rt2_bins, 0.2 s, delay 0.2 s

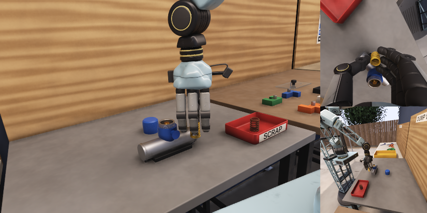R 550 -81 88, 0 -1 -100, -85 53 -1, 24, tips 0 -20 175, 30 18 177, 0 28 179, -30 18 177. Camera 28 210 329, 90 -33 -30, -37 -93 -9

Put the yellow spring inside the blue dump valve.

0 133 137 152 128 129 165 240 128 130 127 128 127 128 128 127 128 128 127 128
